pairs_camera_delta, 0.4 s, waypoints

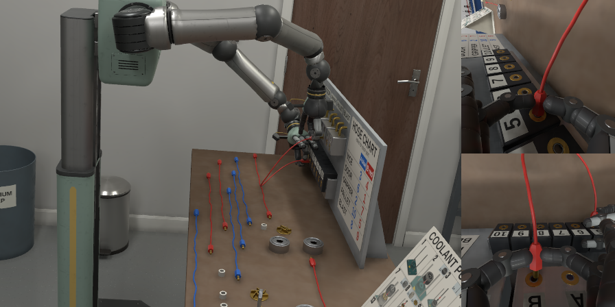R 273 -49 1973, -2 92 40, -12 -39 91, 7, tips 0 -15 129, 23 78 145, 0 9 132, -23 82 144. L 266 28 2142, 15 75 -64, -13 66 74, 7, tips 0 15 128, 23 -85 143, 0 -10 131, -23 -78 145. Base. Camera 818, 9 -94 -34

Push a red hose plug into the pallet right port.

R: position x=+8 y=+0 z=+2 rotation rx=+0.1 ry=-0.1 rz=-0.4 grip=-7 thumb thumb_x=+0 thumb_y=+18 thumb_z=-12 index index_x=+0 index_y=+0 index_z=-1 middle middle_x=+0 middle_y=-27 middle_z=-24 ring ring_x=+0 ring_y=+0 ring_z=+0 | L: position x=+16 y=-3 z=+1 rotation rx=+0.3 ry=+0.2 rz=-0.4 grip=-7 thumb thumb_x=+0 thumb_y=-17 thumb_z=-11 index index_x=+0 index_y=-4 index_z=-3 middle middle_x=+0 middle_y=+27 middle_z=-22 ring ring_x=+0 ring_y=-1 ring_z=+0 | base forward=+0 left=+0 turn_left=+0.0
